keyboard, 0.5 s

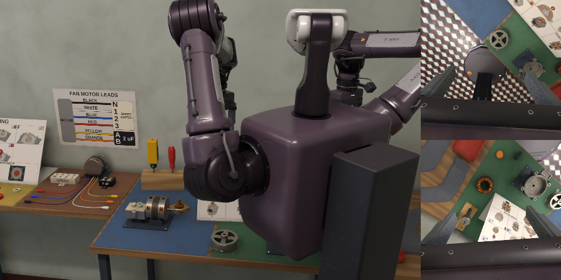R 432 391 1200, 0 100 0, -83 0 -55, 110. L 15 384 1114, 0 100 0, 83 0 55, 110. Base. Camera 1606, 0 35 94, 100 0 0

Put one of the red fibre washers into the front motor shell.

R> a3 r1 s2 L> a2 s1 B -40 -42 4.2
